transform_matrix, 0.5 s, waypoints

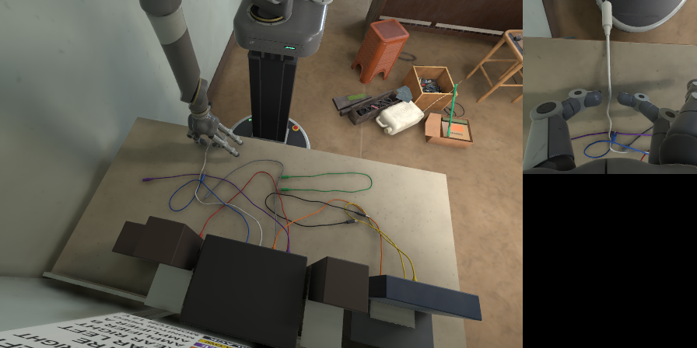R 394 -171 16, 9 2 -100, 1 100 2, 22, tips 0 -24 158, 30 124 157, 0 22 160, -30 125 157. Base. Camera 876 158 863, -42 -10 -90, -22 98 0
matrix: -0.996 0.007 0.092 0.394 0.008 1.000 0.018 -0.171 -0.092 0.018 -0.996 0.016; gripper: 0.022; thumb: 0.000 -0.024 0.158; index: 0.030 0.124 0.157; middle: 0.000 0.022 0.160; ring: -0.030 0.125 0.157
base: 0.000 0.000 0.000

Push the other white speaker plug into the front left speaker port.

matrix: -0.996 0.006 0.092 0.394 0.008 1.000 0.018 -0.171 -0.092 0.018 -0.996 0.014; gripper: 0.008; thumb: 0.000 -0.017 0.158; middle: 0.000 0.013 0.160
